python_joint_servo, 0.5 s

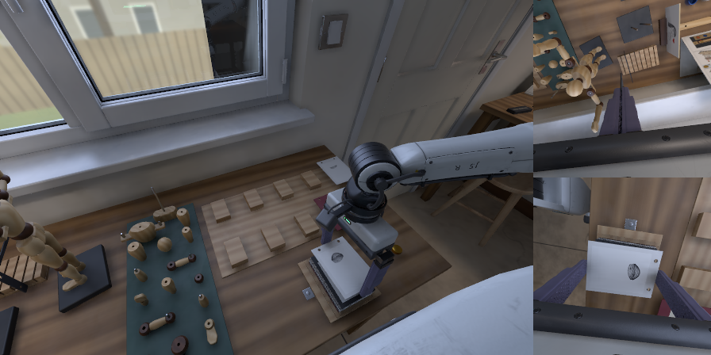R joints 92 71 -110 134 -96 80 -28, 282 -275 88, -12 0 -99, 99 2 -12, 123. L joints 116 56 -90 76 96 -104 17, 528 402 379, 19 -1 -98, 6 100 0, 2. Torso joints 378. Base. Camera 145 -32 570, 66 -27 -70, -38 -92 0
right.servo_j([1.604, 1.237, -1.919, 2.332, -1.672, 1.393, -0.495])
right.gripper.move(0.123)
left.servo_j([2.023, 0.977, -1.566, 1.321, 1.669, -1.822, 0.296])
left.gripper.move(0.002)
torso.move(0.378)
base.move(0.000, 0.000, 0.000)

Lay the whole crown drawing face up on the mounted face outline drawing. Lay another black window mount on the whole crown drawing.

right.servo_j([1.593, 1.236, -1.926, 2.331, -1.684, 1.388, -0.494])
right.gripper.move(0.120)
left.servo_j([2.257, 0.938, -1.509, 1.409, 1.772, -1.911, 0.035])
left.gripper.move(0.000)
